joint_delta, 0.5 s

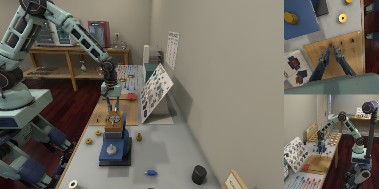R joints -15 32 -16 105 12 44 83, 512 21 64, 0 0 -100, -100 0 0, 19. Torso joints 336. Base. Camera 631 -600 514, 6 88 -47, 100 -5 3

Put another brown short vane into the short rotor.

R507525507503510473492500 B500500500
